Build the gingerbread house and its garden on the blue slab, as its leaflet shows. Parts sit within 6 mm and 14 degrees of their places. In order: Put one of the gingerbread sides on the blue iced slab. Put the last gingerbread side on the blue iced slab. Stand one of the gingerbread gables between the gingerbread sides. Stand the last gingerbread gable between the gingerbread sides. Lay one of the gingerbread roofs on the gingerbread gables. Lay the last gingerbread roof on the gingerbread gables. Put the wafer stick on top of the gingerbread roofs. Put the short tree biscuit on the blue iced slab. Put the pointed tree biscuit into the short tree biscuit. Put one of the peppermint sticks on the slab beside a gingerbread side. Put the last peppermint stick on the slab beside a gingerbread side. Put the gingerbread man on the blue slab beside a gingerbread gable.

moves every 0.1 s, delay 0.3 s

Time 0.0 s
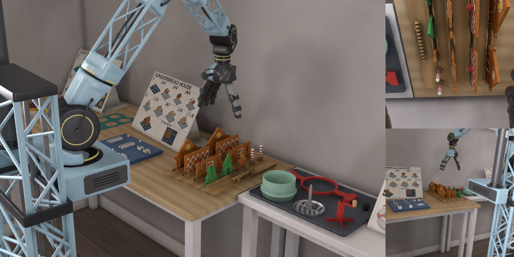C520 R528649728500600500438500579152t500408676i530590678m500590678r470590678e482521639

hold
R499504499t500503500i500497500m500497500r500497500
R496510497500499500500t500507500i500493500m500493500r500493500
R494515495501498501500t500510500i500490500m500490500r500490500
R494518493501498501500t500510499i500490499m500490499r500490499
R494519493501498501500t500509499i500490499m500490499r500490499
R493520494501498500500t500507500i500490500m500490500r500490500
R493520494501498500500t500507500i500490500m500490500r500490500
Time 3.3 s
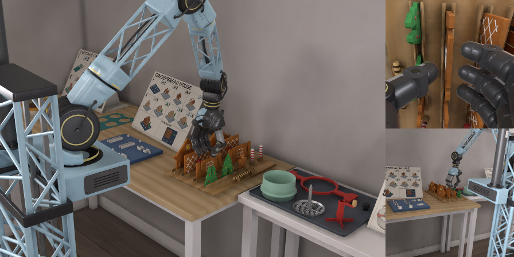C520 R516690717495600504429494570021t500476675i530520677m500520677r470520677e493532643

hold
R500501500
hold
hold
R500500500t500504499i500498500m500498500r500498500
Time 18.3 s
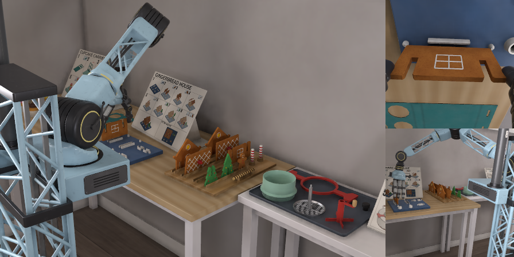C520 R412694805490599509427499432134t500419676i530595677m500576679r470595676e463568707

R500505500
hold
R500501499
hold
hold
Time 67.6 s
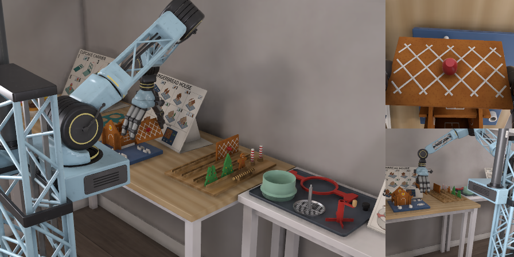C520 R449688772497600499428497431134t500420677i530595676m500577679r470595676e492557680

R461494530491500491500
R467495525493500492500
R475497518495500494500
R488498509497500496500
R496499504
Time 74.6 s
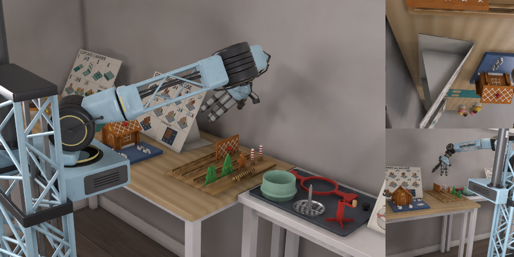C520 R536666762462585536430499429152t500407676i530625657m500591679r470625657e533585627

R500531500
R499524500
R500515499
hold
hold
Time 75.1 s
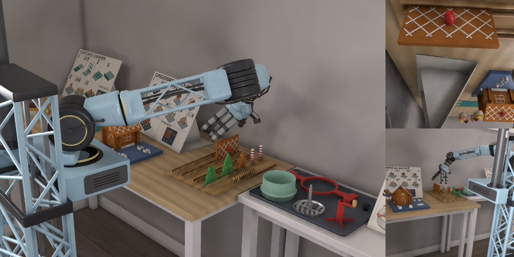C520 R537685762462585537430499429152t500407676i530625657m500591679r470625657e535597628

R499499500
hold
hold
R502505500500499500500
R504512499
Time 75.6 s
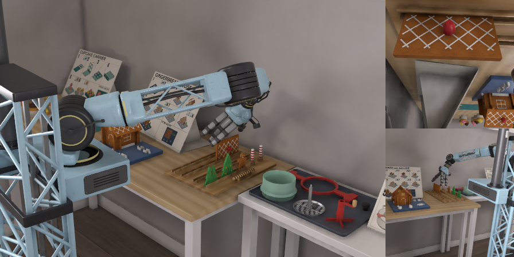C520 R537689762462585537429499429152t500407676i530625657m500591679r470625657e536598629

R504518499
R502521500
R500522500
R500522500
R499518500
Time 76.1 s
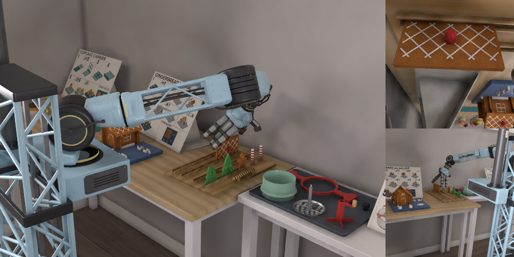C520 R538693762462585536430499428152t500407676i530625657m500591679r470625657e536601629

R499514500
R500507500500500500500
hold
R500500500
hold
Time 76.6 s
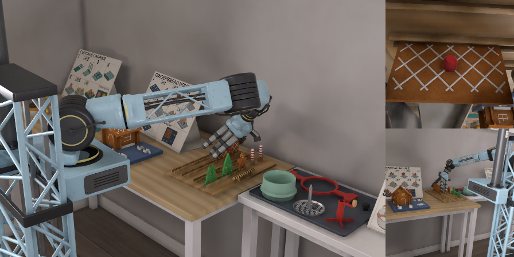C520 R538704762461585536430499428152t500407676i530625657m500591679r470625657e537607631

Rt500502500m500498500
Rt500505500m500495500
hold
Rt500504499m500497499
Rt500504499m500497499
Rt500504500m500497500
Rt500504500m500496500
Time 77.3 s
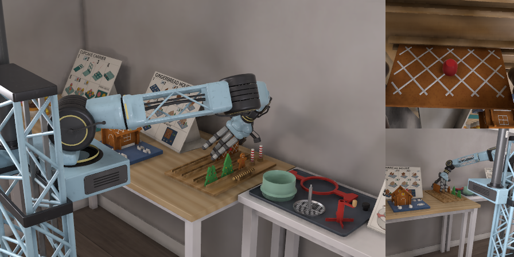C520 R538704762461585536430499428151t500412676i530625657m500586679r470625657e537608631

Rt500503500m500496500
Rt500503500m500496500
Rt500503500m500496500
Rt500501501m500497501
Rt500507503i500495505m500487503r500495504
Rt500513504i500493506m500477504r500493506
Rt500515503i500493506m500475503r500493506
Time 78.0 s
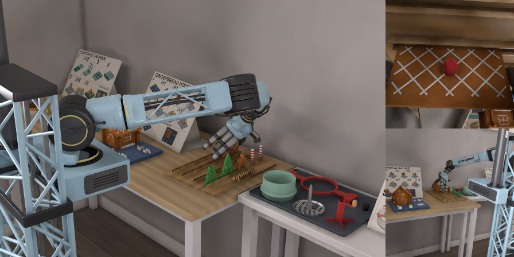C520 R538704762461585536430499428138t500418676i530625657m500579678r470625657e537608631

R500499500t500516503i500492506m500475503r500492506
R500493500i500492506r500492506
R499486500i500492506r500492506
R493481502499504500500i500492505r500492505
R487480504497509500500t500515502i500492505r500492505
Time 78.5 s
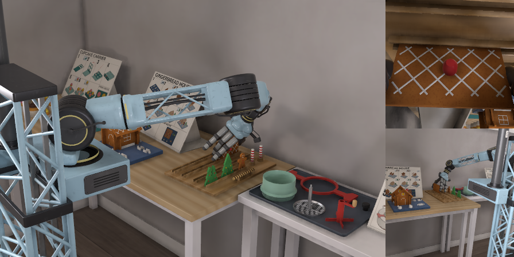C520 R538704762461585536430499428135t500420677i530616664m500578679r470615665e537607631

R480484506496513500500i500493504r500492505
R476489507495516500500i500493504m500474503r500492504e492467505
R474491508495518500500
R474491508495518500500i500495502r500496502
R473491508495518500500i500496502r500496502
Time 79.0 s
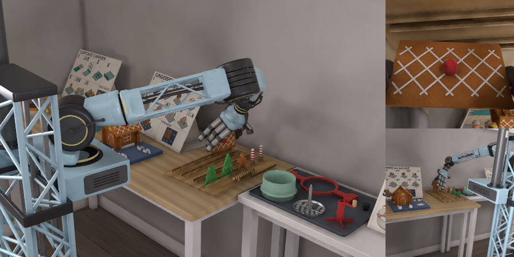C520 R532696764467586538420496440134t500420677i530604672m500578679r470603672e535597631

R473491508494518500500
R474491508494518500500i500496501
R474491509494518500500
R473491509495518500500
R473491509495518500500
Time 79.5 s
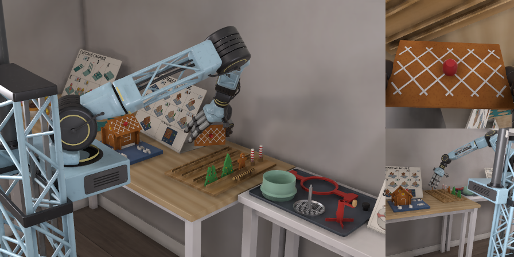C520 R518692769480590538405491471134t500420676i530597675m500577679r470596676e526576639

R473491508494518500500
R474491509494518499500
R474491509494518499500
R474491509494518500500
R474492509494518500500
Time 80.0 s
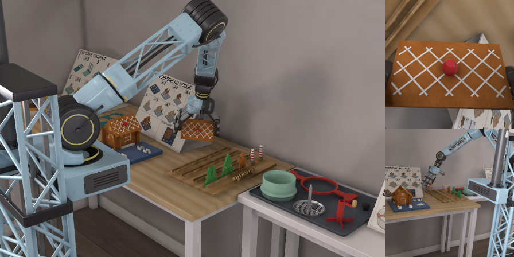C520 R505688773492594534401489505134t500420676i530594676m500577679r470596676e509555655

R474492509494518500500
R473491509494518499500
R474491509494517499500
R474491509494517500500
R474492509494518500500
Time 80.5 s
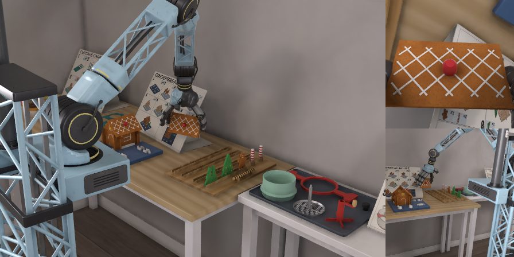C520 R491684778501597525408491539134t500420676i530594676m500577679r470596676e488543670

R474492509494518500500
R474492510495518500500
R475492509496518502500
R475492508498518504500
R475492508500518505500
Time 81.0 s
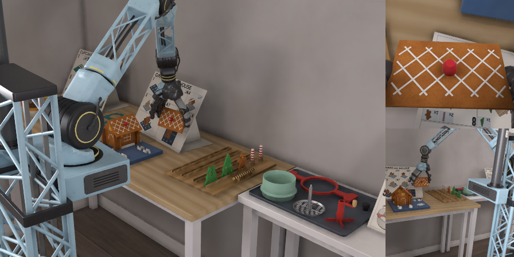C520 R477679782508599513426497567134t500420676i530594676m500577679r470596676e471539681

R475492508500518506500
R475492508500518506500
R476492508500518506500
R475492508500517506500
R475492508501517506500
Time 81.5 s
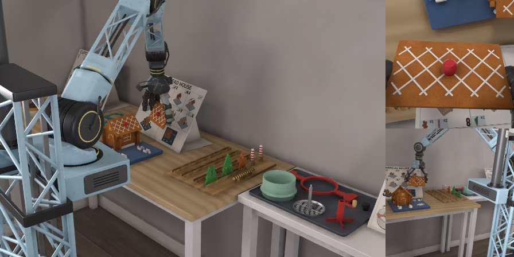C520 R464675787503600508453494588134t500420676i530594676m500577679r470596676e462538686

R475492508501518505500
R475492508500518505500
R475492508500518506500
R476492508500518506500
R475491508500518506500
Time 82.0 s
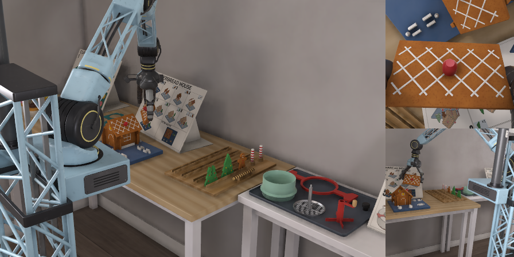C520 R450671791496600509486490599134t500420676i530594676m500577679r470596676e455537689

R474491508501518506500
R475492508501518506500
R476493508500518506500
R475493508500518505500
R475492508500517505500
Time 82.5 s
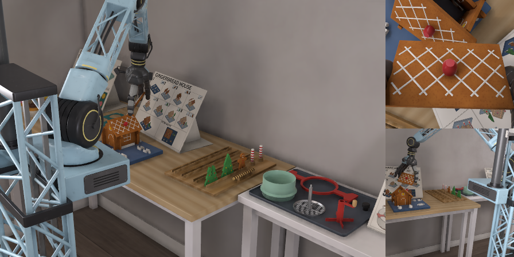C520 R437667795489599512521491597134t500420676i530594676m500577679r470596676e449536690

R475492507501517506500
R477494507501517506500
R476500507500517505500
R477505507500516505500
R480517506501514504500
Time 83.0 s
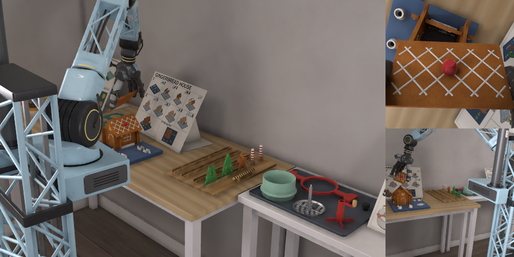C520 R424663800484597517552494585134t500420676i530594676m500577679r470596676e442534691

R486527504501511503500
R490535502500506502500
R497537500500502501500e505518515
R500531499e506516512
R501522499e504511508
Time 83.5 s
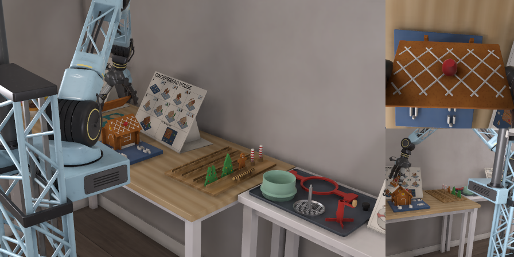C520 R413672803482596521572499569134t500420676i530594676m500577679r470596676e435536694

R500510500
R500503500
hold
hold
hold
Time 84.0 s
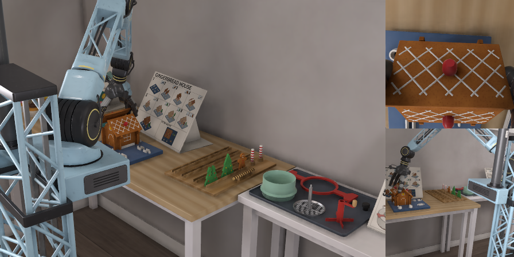C520 R413684803481596521572499569134t500420676i530594676m500577679r470596676e437543700

R500500499500501500500
R501501499
R502504499501501502500
R503507500502501502500
R503507499
R500506499501500501500
